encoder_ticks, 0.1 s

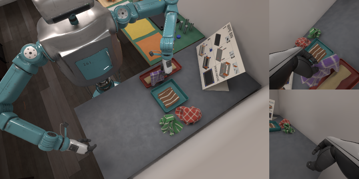R joints 67 65 -81 100 96 -29 6, 497 -236 922, -9 42 -90, 92 38 9, 17, tips 15 25 124, 15 69 125, 7 43 75. L joints 63 88 -70 131 70 -70 43, 335 359 955, -37 3 -93, -93 5 37, 0, tips 15 -43 122, 23 -56 124, 4 -54 124. Torso joints 335. Base. Camera 719 -42 1781, -40 19 -90, 52 86 -5
2806,2793,1126,3187,3139,1717,2120,17,15,25,124,15,69,125,7,43,75,2769,3053,1250,3541,2848,1251,2536,0,15,-43,122,23,-56,124,4,-54,124,335,0,0,2048

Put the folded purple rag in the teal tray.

2806,2793,1126,3186,3138,1717,2121,17,15,24,124,15,69,125,7,43,75,2752,3046,1238,3526,2826,1272,2543,0,18,-61,114,20,-41,118,5,-49,121,335,0,0,2048
